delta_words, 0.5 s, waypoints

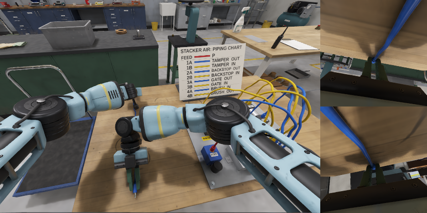R -89 484 83, 12 64 -76, 99 0 16, 12. L -172 486 594, -11 64 76, -99 -1 -13, 12. Base. Head 0 46. Camera 494, 0 72 69, 100 0 0

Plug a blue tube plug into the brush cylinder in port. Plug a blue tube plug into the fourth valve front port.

R right 73 up 131 near 10 tipaway 20 ccw 18 tipleft 7 close 12 L left 14 up 105 near 46 tipnear 23 ccw 16 tipright 7 close 12 B500500500
